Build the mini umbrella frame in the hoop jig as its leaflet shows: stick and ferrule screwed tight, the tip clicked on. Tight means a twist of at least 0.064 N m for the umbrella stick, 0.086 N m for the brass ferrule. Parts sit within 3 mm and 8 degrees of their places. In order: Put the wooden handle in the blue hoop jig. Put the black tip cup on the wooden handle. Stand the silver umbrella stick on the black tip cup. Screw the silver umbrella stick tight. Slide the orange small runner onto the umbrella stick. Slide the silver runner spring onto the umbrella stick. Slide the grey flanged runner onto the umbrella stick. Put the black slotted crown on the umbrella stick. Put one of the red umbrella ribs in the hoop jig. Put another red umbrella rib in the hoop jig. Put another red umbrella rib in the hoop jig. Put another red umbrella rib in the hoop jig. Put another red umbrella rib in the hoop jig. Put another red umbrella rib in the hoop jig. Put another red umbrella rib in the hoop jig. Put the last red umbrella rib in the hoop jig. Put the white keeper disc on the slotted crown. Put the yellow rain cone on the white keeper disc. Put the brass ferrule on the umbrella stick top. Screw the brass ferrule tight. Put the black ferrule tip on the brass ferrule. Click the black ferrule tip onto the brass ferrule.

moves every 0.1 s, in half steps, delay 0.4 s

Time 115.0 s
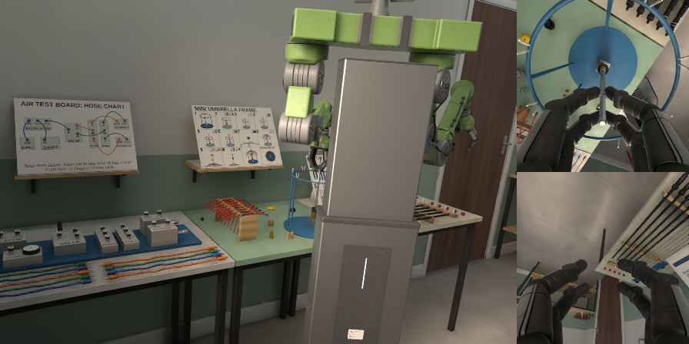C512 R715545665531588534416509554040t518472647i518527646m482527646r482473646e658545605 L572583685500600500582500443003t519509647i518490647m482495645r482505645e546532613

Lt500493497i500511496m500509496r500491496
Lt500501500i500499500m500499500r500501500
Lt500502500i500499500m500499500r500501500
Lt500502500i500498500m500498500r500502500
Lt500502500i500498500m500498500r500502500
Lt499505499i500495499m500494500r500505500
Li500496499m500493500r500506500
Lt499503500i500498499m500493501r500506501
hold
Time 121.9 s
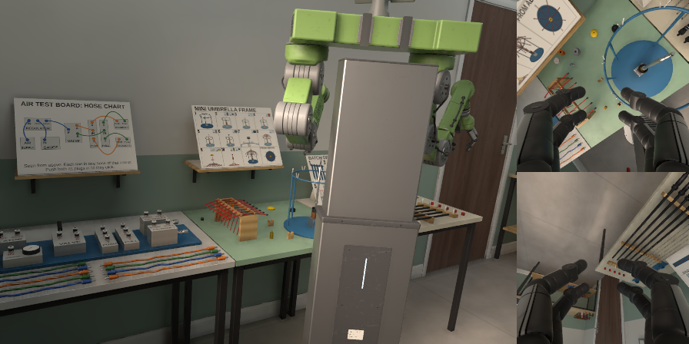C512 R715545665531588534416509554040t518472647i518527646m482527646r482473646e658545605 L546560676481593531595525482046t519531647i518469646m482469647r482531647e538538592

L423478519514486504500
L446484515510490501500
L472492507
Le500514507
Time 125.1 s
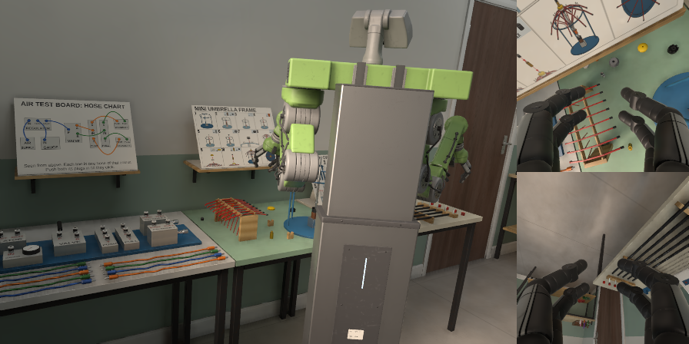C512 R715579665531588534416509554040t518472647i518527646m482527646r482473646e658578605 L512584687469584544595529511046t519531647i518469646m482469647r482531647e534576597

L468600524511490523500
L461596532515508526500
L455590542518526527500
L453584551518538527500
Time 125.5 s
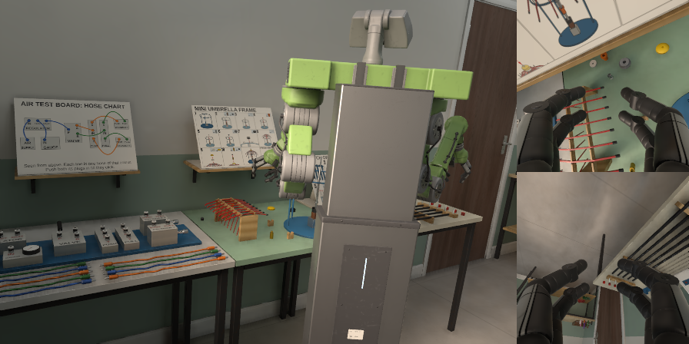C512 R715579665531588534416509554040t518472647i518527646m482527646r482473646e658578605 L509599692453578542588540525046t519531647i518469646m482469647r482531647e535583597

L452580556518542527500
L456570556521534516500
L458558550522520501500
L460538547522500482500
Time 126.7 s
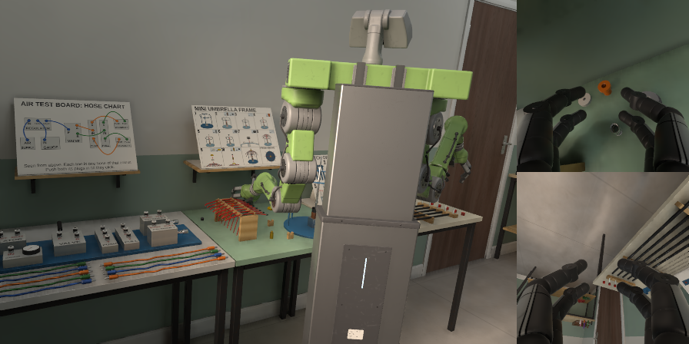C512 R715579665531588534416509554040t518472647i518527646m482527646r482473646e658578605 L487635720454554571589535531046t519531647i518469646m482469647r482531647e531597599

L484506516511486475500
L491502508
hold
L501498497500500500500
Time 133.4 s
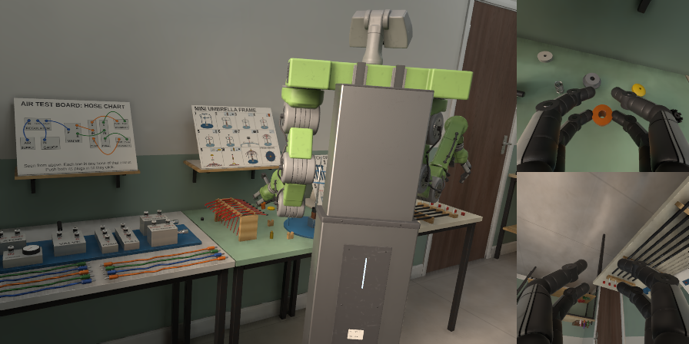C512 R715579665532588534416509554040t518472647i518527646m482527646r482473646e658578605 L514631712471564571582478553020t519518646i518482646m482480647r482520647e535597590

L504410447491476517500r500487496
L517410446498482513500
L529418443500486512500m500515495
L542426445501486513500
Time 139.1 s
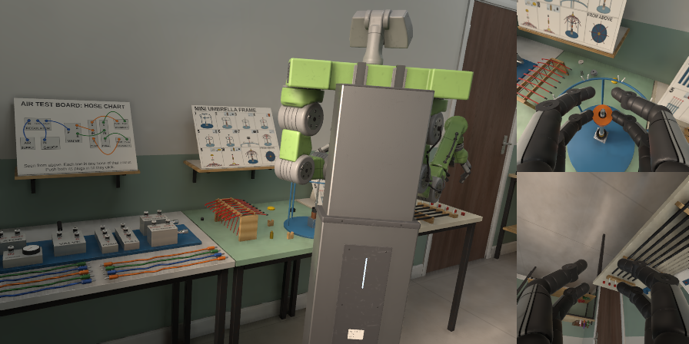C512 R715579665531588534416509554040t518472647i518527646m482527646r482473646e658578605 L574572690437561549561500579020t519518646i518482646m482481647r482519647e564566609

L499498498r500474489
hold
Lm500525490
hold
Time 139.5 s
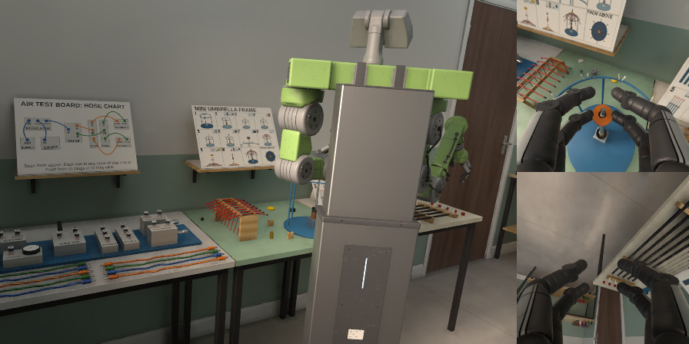C512 R715579665531588534416509554040t518472647i518527646m482527646r482473646e658578605 L574573690437561548561500579020t519518646i518482646m482481647r482519647e564567609

hold
L496510498499500498500
L496522498
L496540498498500497500m500525489r500474488
L498556497496500493500m500526489r500473488
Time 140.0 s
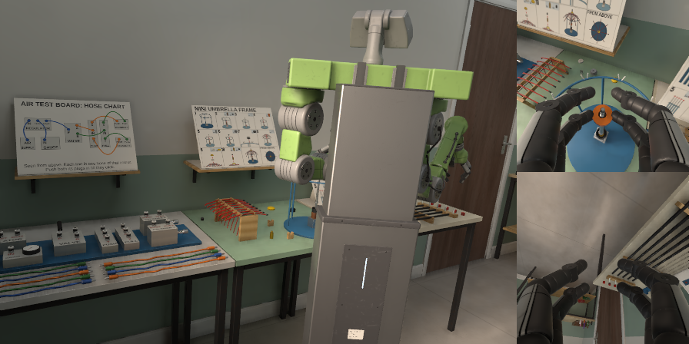C512 R715579665531588534416509554040t518472647i518527646m482527646r482473646e658578605 L574573690437561548561500579020t519518646i518482646m482481647r482519647e564567609

L496566498495500491500
L497568499495500491500
L497568499496500493500
L496568498
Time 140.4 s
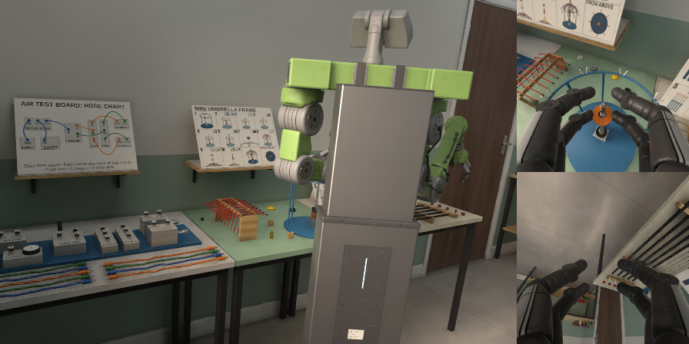C512 R715579665531588534416509554040t518472647i518527646m482527646r482473646e658578605 L574579690438563548561500579020t519518646i518482646m482481647r482519647e563569609

L498566497499500498500
L499562498m500527489
L499552498
L498538497m500527488
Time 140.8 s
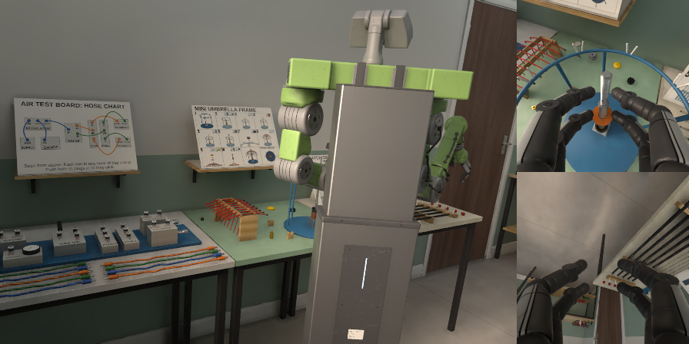C512 R715579665531588534416509554040t518472647i518527646m482527646r482473646e658578605 L574594690441567545561500579020t519518646i518482646m482481647r482519647e561576608

L498522497
L499510498r500472487
hold
hold
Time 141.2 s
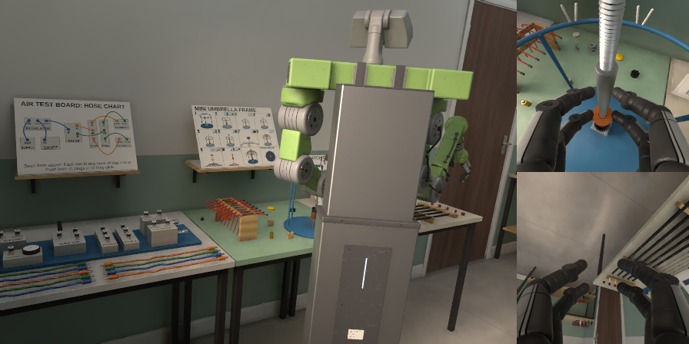C512 R715579665531588534416509554040t518472647i518527646m482527646r482473646e658578605 L574606690441567545561500580020t519518646i518482646m482481647r482519647e559581607

Lm500528488
hold
Lt500504500i500496500m500525488r500475488
Lt500509500i500491500m500518490r500481490
Lt500510500i500490500m500515491r500485491
Li500492500m500513492r500486492
Lm500512494r500488493
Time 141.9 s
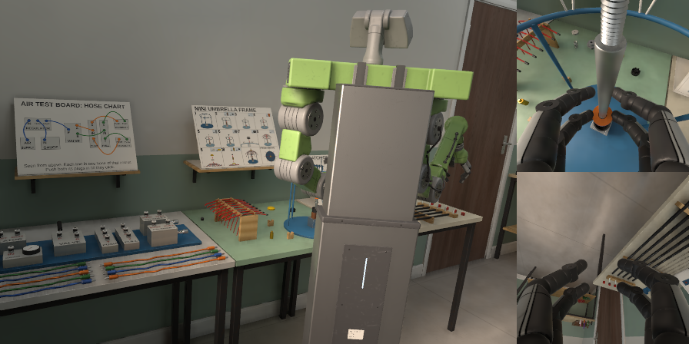C512 R715579665531588534416509554040t518472647i518527646m482527646r482473646e658578605 L574609690442568545561500579020t519518646i518482646m482481647r482519647e559583606

Lm500510495r500490495
Lm500509496r500491496
Lm500507497r500493497
Lm500506499r500494498
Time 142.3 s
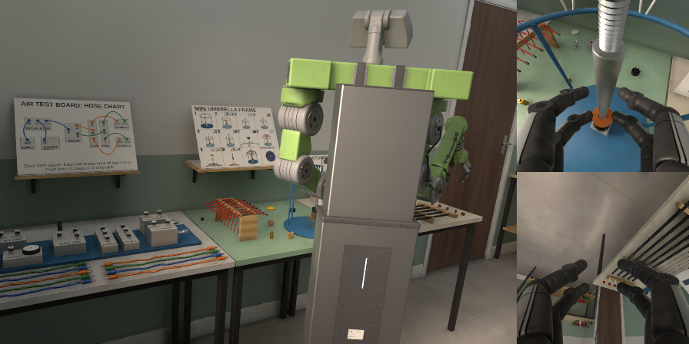C512 R715579665531588534416509554040t518472647i518527646m482527646r482473646e658578605 L574609690442568545561500579039t519528646i518473646m482480644r482519644e559583606

Lm500504500r500496499
L498496497m500503500r500498500
L500490496m500501500r500499501
L503482494m500500501r500501501
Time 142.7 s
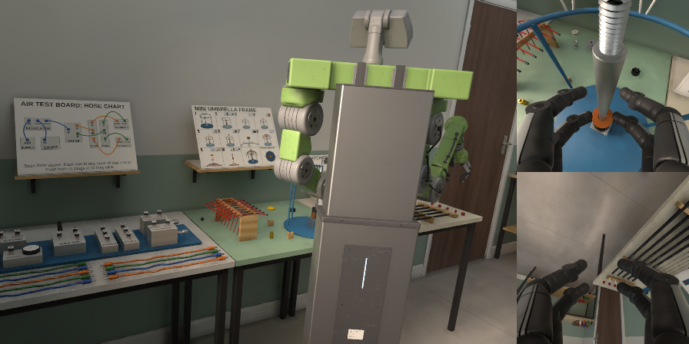C512 R715579665531588534416509554040t518472647i518527646m482527646r482473646e658578605 L574609690442568545561500579042t519529646i518471646m482480643r482520643e559583606

L507466491m500498501r500502501
L504450491504496500500t500498500i500503500m500498501r500501501
L490432499511488503500t500496500i500505500m500497501r500503501
L473420509516480504500m500497501r500503501
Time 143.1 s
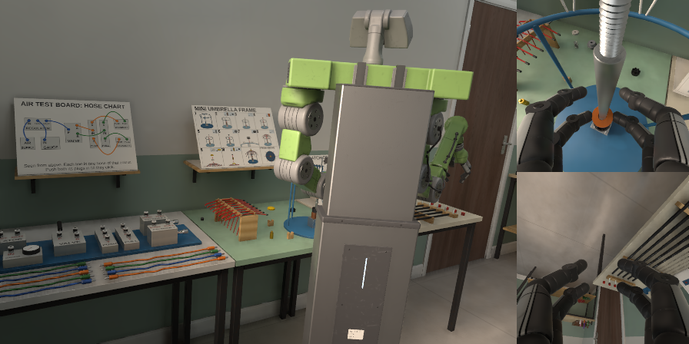C512 R715579665531588534416509554040t518472647i518527646m482527646r482473646e658578605 L574608689442568545561500579042t519529646i518471646m482479644r482521644e559582606

L458412520521476504500t500499500i500502500m500501501r500499501
L448410526525474506500t500495499i500508498m500509498r500491498
L439414531526474505500t500499500i500502500m500501500r500499500
L437418535526474505500t500494499i500509498m500507498r500493498
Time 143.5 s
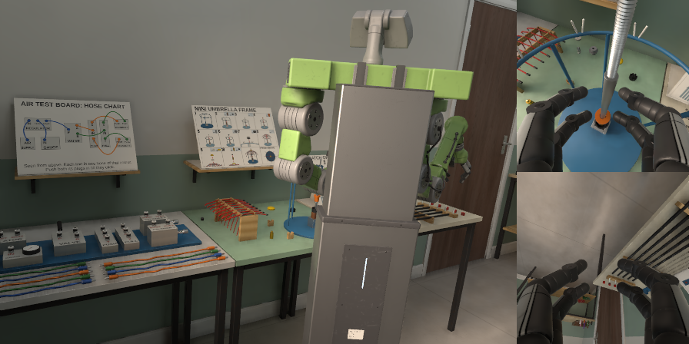C512 R715579665531588534416509554040t518472647i518527646m482527646r482473646e658578605 L574598689440565546558497581038t519527646i518473646m482477645r482523645e560579607

L433424532525476506500t500501501i500497501m500496502r500505502
L432436526523478507500m500496501
L423466508517478506500
L416496487514478504500r500502500
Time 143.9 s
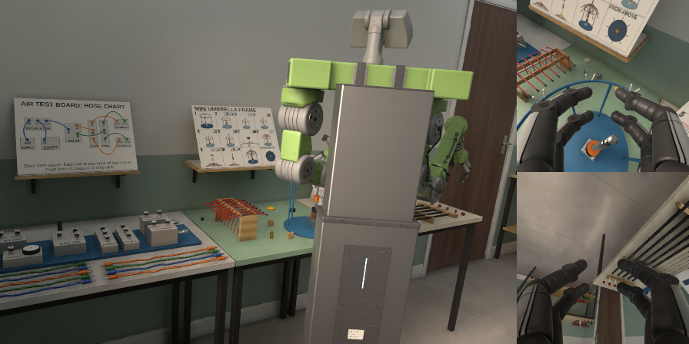C512 R715579665531588534416509554040t518472647i518527646m482527646r482473646e658578605 L564580694430556544543484589028t519523646i518479646m482481645r482519645e561573612

L410522469510478501500
L408536459507478500500
L409544456505476501500
L407546457504476502500
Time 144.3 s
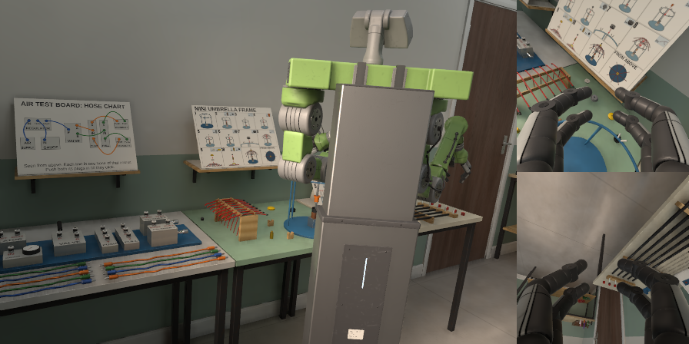C512 R715579665531588534416509554040t518472647i518527646m482527646r482473646e658578605 L549567699420546539528471592030t519523647i518477646m482477646r482523647e560570617

L406546458503476501500
L406546458504478500500
L404544459504478500500
L404542459504478500500
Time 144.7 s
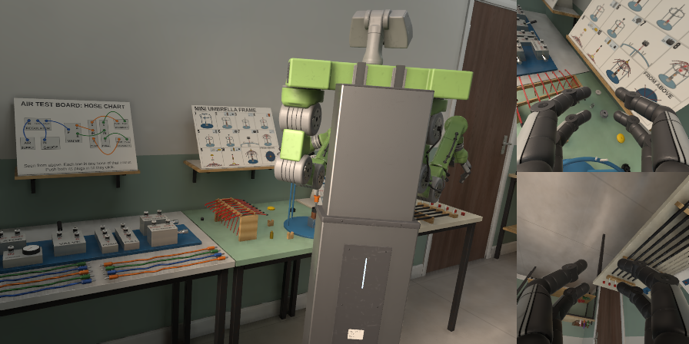C512 R715579665531588534416509554040t518472647i518527646m482527646r482473646e658578605 L530573692415544528513466593031t519524647i518476646m482476646r482524646e551577611

L403540462503480498500
L403542462503480498500
L403542462506478499500
L405542461504480500500
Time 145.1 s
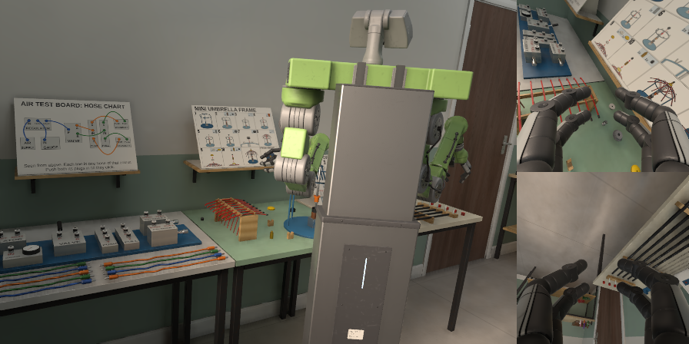C512 R715579665531589534416509554040t518472647i518527646m482527646r482473646e658578605 L510583683411543516498463593031t519524647i518476646m482476646r482524646e543583605

L410542465499484503500
L419542469493490509500
L437540479481500518500
L454540485469510525500
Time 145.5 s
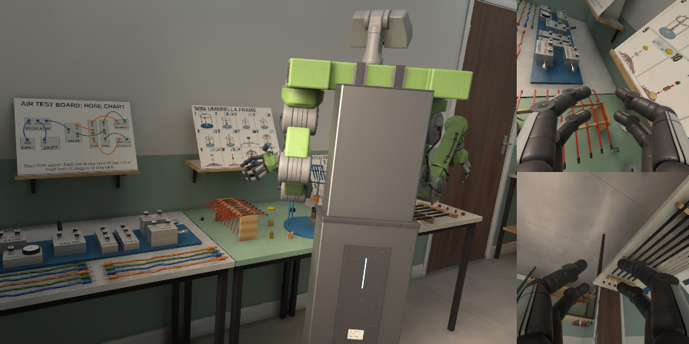C512 R715579665531588534416509554040t518472647i518527646m482527646r482473646e658578605 L490592675410544503484460590031t519524647i518476646m482476646r482524646e537587600

L468540493462518529500
L480538498461524532500
L507534512467530531500
L537532527477536528500
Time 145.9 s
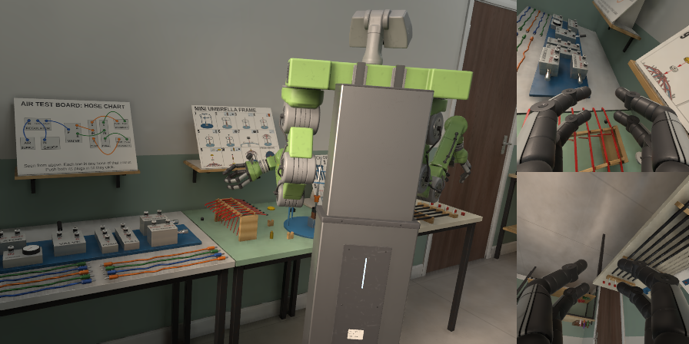C512 R715579665531588534416509554040t518472647i518527646m482527646r482473646e658578605 L473600669408538494479464591031t519524647i518476646m482476646r482524646e534591597

L565528543487542521500
L579522556494546517500
L583518563497548511500
L580516569499550505500
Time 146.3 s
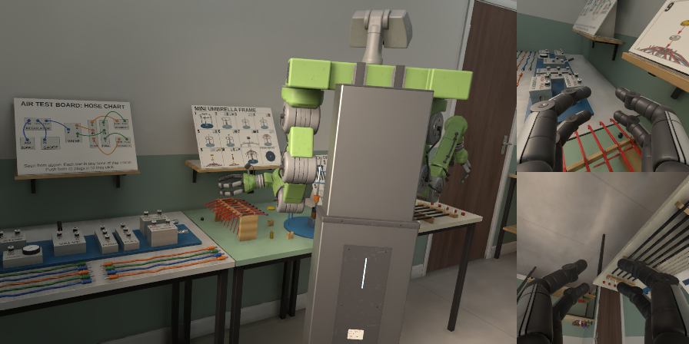C512 R715579665531588534416509554040t518472647i518527646m482527646r482473646e658578605 L469607669401516502499487599031t519524647i518476646m482476646r482524646e534595591

L577512573498552501500
L575514572499552498500
L571520570498548497500
L563530565496542493500
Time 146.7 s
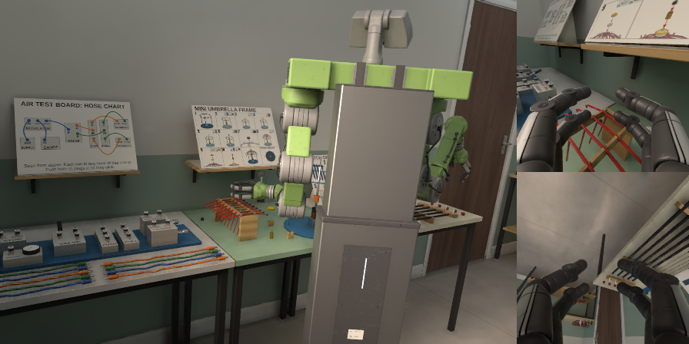C512 R715579665532588534416509554040t518472647i518527646m482527646r482473646e658578605 L484612681405505531531496595031t519524647i518476646m482476646r482524646e535597585

L550552554494532485500
L536574542490522478500
L519586533489518481500
L504586523491514489500
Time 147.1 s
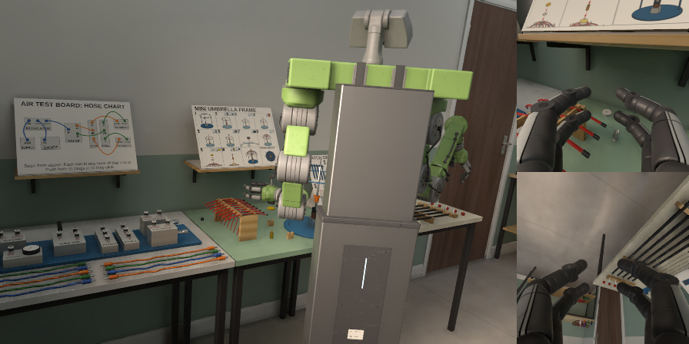C512 R715579665531588534416509554040t518472647i518527646m482527646r482473646e658578605 L500616697421505562562497579031t519524647i518476646m482476646r482524646e535598584

L476572507495504499500
L450552494494494506500
L446530487495490507500
L457516486497490506500
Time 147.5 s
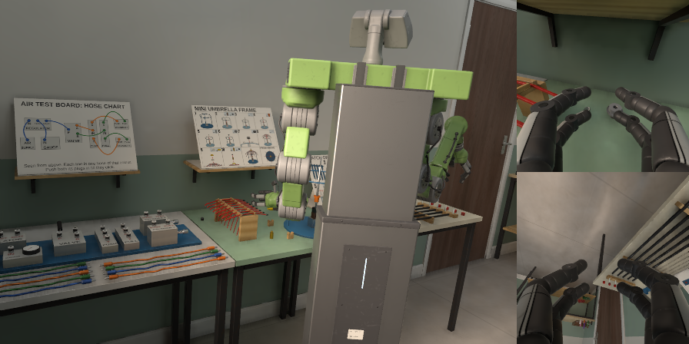C512 R715579665531588534416509554040t518472647i518527646m482527646r482473646e658578605 L509630707435517574574494567031t519524647i518476646m482476646r482524646e536598588

L475506489
hold
L499498498500498500500
hold
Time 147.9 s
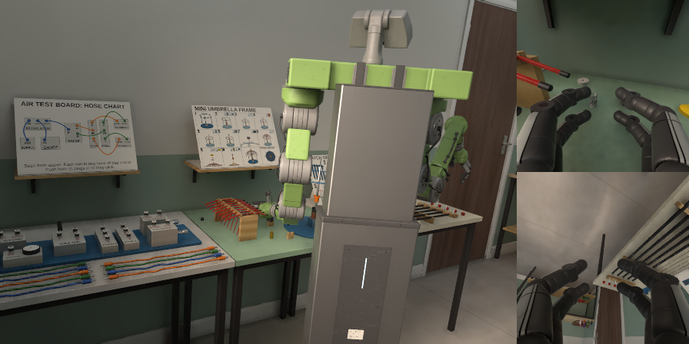C512 R715579665531588534416509554040t518472647i518527646m482527646r482473646e658578605 L501642707433518572573498569031t519524647i518476646m482476646r482524646e536600592

hold
hold
hold
L491500505
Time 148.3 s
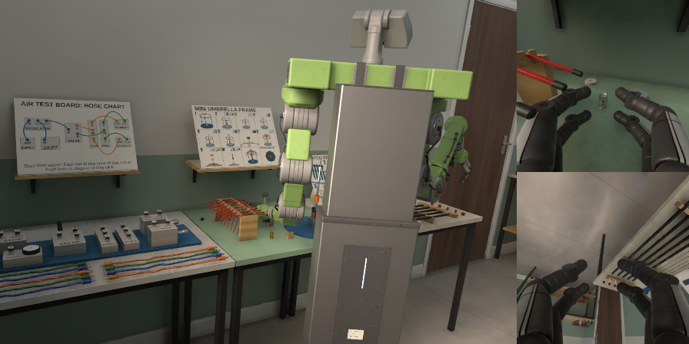C512 R715579665531588534416509554040t518472647i518527646m482527646r482473646e658578605 L498643706431518570571500570031t519524647i518476646m482476646r482524646e536600592

L485502514501496502500
L475504524501494502500
L472504531500494500500
L471504529500494500500
L475504524
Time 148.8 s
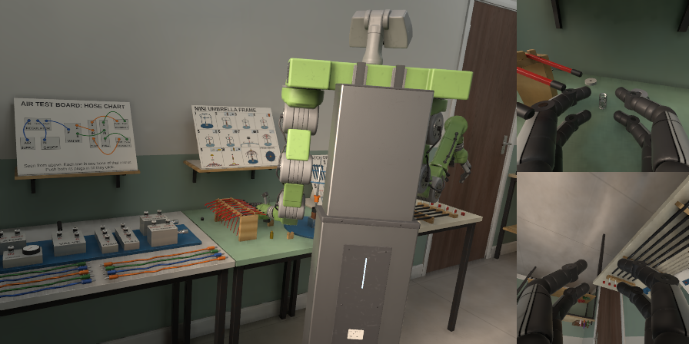C512 R715579665531588534416509554040t518472647i518527646m482527646r482473646e658578605 L498643706430518569571500571031t519524647i518476646m482476646r482524646e536600593

L481504516
L489500509
L494500501
hold
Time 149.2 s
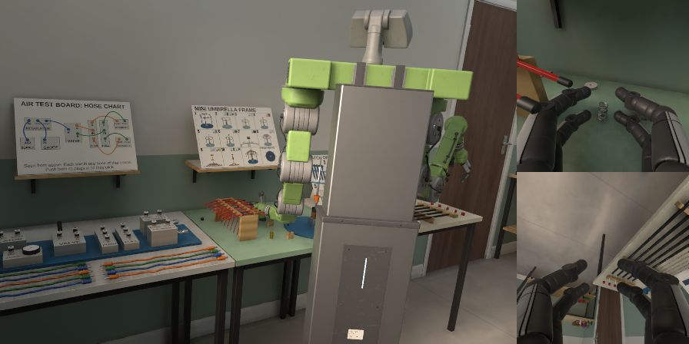C512 R715579665531588534416509554040t518472647i518527646m482527646r482473646e658578605 L492644712427517566567500574031t519524647i518476646m482476646r482524646e536599602

hold
hold
hold
hold
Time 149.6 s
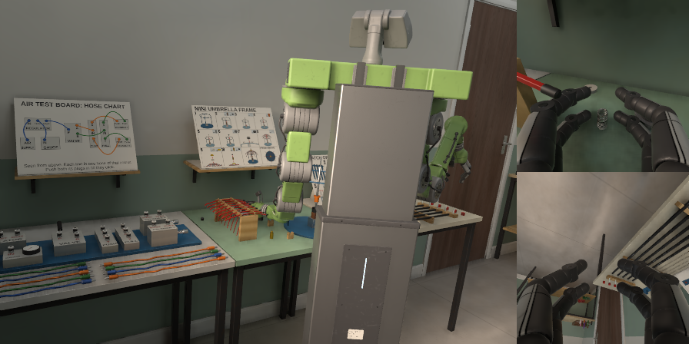C512 R715579665531588534416509554040t518472647i518527646m482527646r482473646e658578605 L489645715427517566567500574031t519524647i518476646m482476646r482524646e535598605

hold
L502500499
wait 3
Lt500495500i500505500m500505500r500495500
hold
Lt500495500i500505500
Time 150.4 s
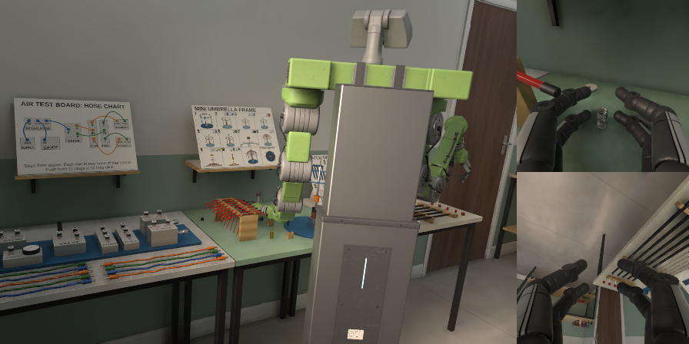C512 R715579665531588534416509554040t518472647i518527646m482527646r482473646e658578605 L490645715427517566567500574031t519524647i518476646m482476646r482524646e535598605

Lt500495500i500505500m500505500r500495500
Lt500495500i500505500m500504500r500495500
Lt500495500i500505500m500504500
Lt500495500i500505500m500505500r500495500
Lt500495500i500505500r500495500
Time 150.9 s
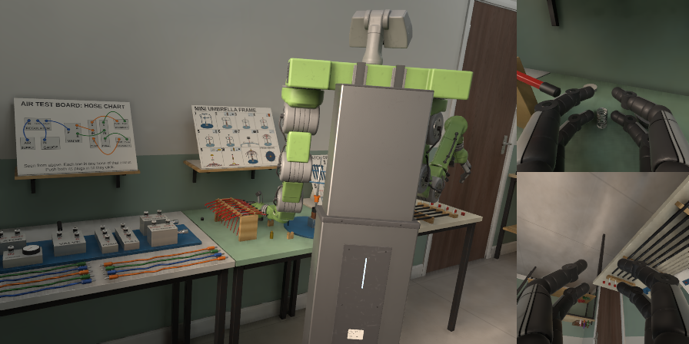C512 R715579665531588534416509554040t518472647i518527646m482527646r482473646e658578605 L490645715427517566567500574021t519518647i518481646m482481646r482519646e535598605

Lt500495500i500505500m500505500r500495500
Lt500495500i500505500m500499500r500501500
Lt500495500i500505500m500500499r500501499
Lt500496500i500505500
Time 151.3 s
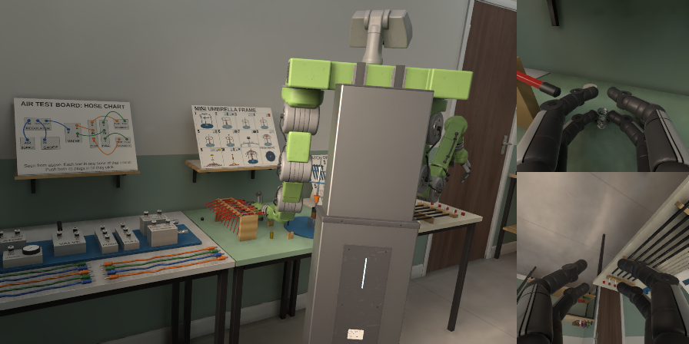C512 R715579665531588534416509554040t518472647i518527646m482527646r482473646e658578605 L490645715427517566567500574009t519512647i518487647m482485647r482514647e535598605

Lt500499499i500503499m500505499r500495499
Lt500495497i500508496m500511497r500488497
Lt500498498i500504497m500507498r500492498
hold
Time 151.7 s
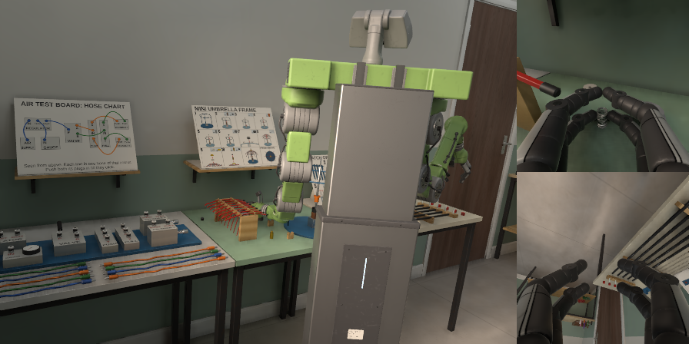C512 R715579665531588534416509554040t518472647i518527646m482527646r482473646e658578605 L490645715427517566567500574000t519506647i518492647m482485647r482515647e535598605

Lt500498499
hold
hold
hold
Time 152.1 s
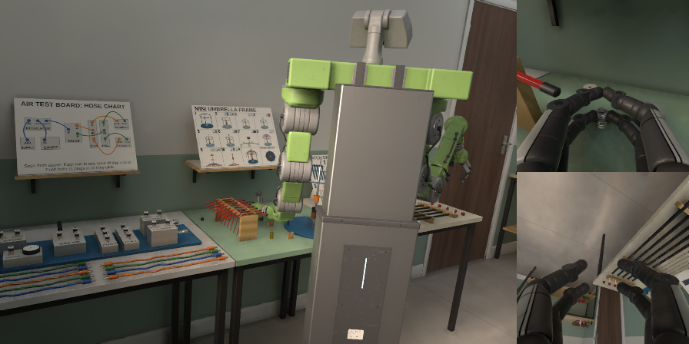C512 R715579665531588534416509554040t518472647i518527646m482527646r482473646e658578605 L490645715427517566567500574000t519506646i518493646m482486647r482513647e535598605

L503494494
L509488488
L521480476
L535472468502498499500
L544454468504496495500
L547436473509492492500
L535420477516488491500
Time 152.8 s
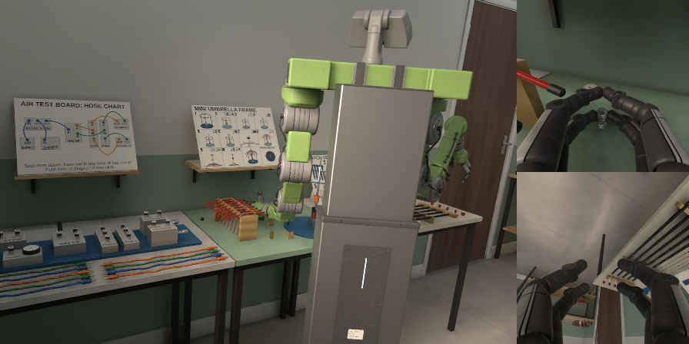C512 R715579665532588534416509554040t518472647i518527646m482527646r482473646e658578605 L491643713427517566567500574000t519506646i518493646m482486647r482513647e535599603

L519416477521484492500
L490420464523478500500
L464432447526474508500
L447440434527472514500
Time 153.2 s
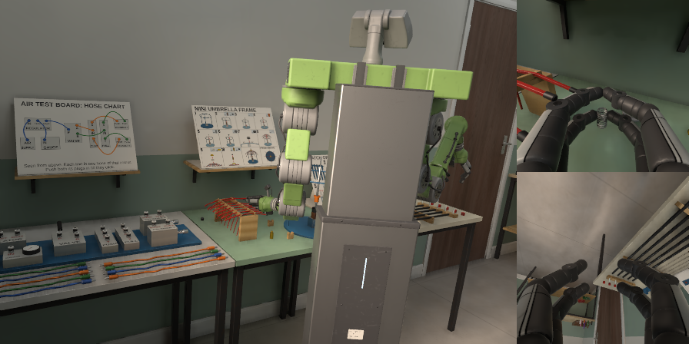C512 R715579665532588534416509554040t518472647i518527646m482527646r482473646e658578605 L500633707425517564564494577000t519506646i518493646m482486647r482513647e537598595

L440444429526472517500
L437442428530470520500
L435440429534468522500
L437440432535466524500
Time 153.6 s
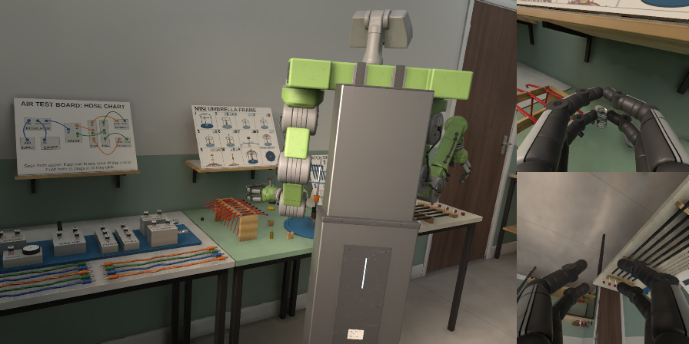C512 R715579665531588534416509554040t518472647i518527646m482527646r482473646e658578605 L497617698416507554552481583000t519506646i518493646m482486647r482513647e537598590

L438436437536464523500
L441428447527466519500
L447418457514470512500
L457406474497474502500
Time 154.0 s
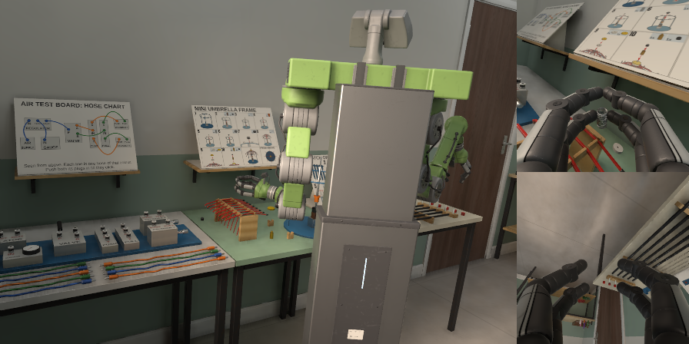C512 R715579665531588534416509554040t518472647i518527646m482527646r482473646e658578605 L484604683407485535538469587000t519506646i518493646m482486647r482513647e535598586

L466398490480478493500
L478396501471482487500
L491402505470488485500
L524426509474498487500
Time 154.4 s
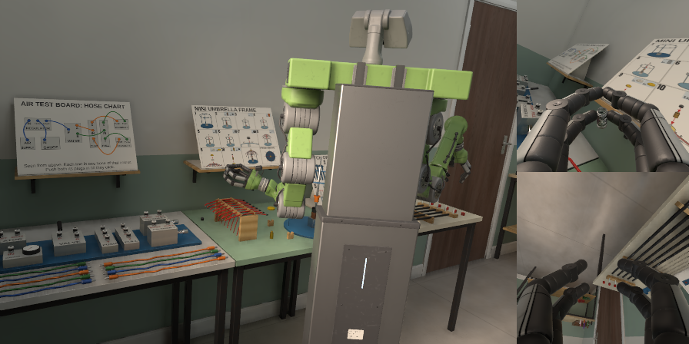C512 R715579665531588534416509554040t518472647i518527646m482527646r482473646e658578605 L472588673405472511522459588000t519506646i518493646m482486647r482513647e535598589

L559452510481506491500
L587474509486512492500
L601486510489516493500
L609492512490518492500
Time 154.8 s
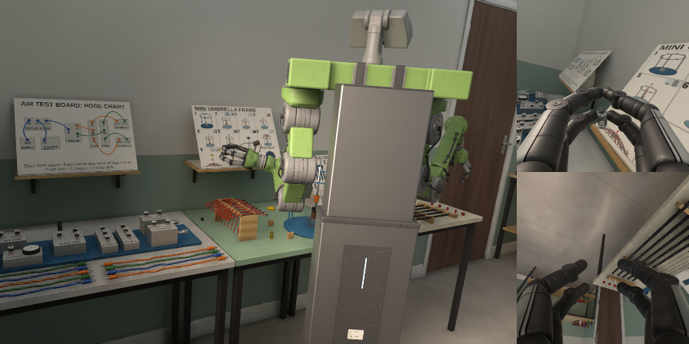C512 R715579665532588534416509554040t518472647i518527646m482527646r482473646e658578605 L469568673402482505509476597000t519506646i518493646m482486647r482513647e534594594

L609492512490520492500
L608492513491520493500
L608492513491518493500
L608492513491518493500
